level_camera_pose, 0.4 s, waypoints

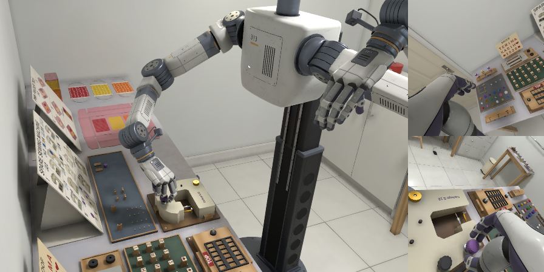R -101 777 1014, -1 100 0, 84 1 -54, 31, tips 15 24 124, 23 70 126, 6 69 125, -10 40 66, -21 39 60. L 291 324 707, 0 100 0, 85 0 53, 96, tips 15 12 123, 21 -106 124, 4 -106 125, -13 -107 122, -28 -104 102. Base. Camera 859, 2 48 88, 100 -4 0
R475694504499600500584501446031t500500500i500500500m500500500r500500500l500500500 L573581427500600500585500553096t500500500i500500500m500500500r500500500l500500500 B500500500

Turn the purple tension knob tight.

R475694503500600500595500532031
